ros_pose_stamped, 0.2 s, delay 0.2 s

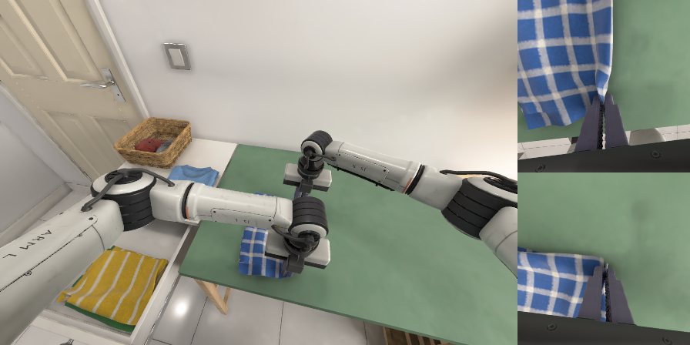R 538 -136 797, 4 3 -100, -20 -98 -4, 7. L 323 -76 798, 0 3 -100, -21 -98 -3, 5. Base. Head 0 45. Camera 151 0 1340, 71 0 -71, 0 -100 0
right_pose: {position: {x: 0.5380, y: -0.1357, z: 0.7973}, orientation: {x: -0.994, y: 0.103, z: -0.017, w: 0.016}}
right_gripper: {position: 0.0065}
left_pose: {position: {x: 0.3231, y: -0.0762, z: 0.7977}, orientation: {x: -0.995, y: 0.103, z: 0.002, w: 0.014}}
left_gripper: {position: 0.0047}
base: {forward: 0.0000, left: 0.0000, turn_left: 0.000}
head: {pan: 0.001, tilt: 0.787}

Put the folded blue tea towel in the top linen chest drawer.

right_pose: {position: {x: 0.5379, y: -0.1350, z: 0.7989}, orientation: {x: -0.994, y: 0.104, z: -0.017, w: 0.020}}
right_gripper: {position: 0.0071}
left_pose: {position: {x: 0.3232, y: -0.0764, z: 0.8003}, orientation: {x: -0.995, y: 0.103, z: 0.003, w: 0.014}}
left_gripper: {position: 0.0000}
base: {forward: -0.0003, left: 0.0000, turn_left: 0.000}
head: {pan: 0.001, tilt: 0.786}
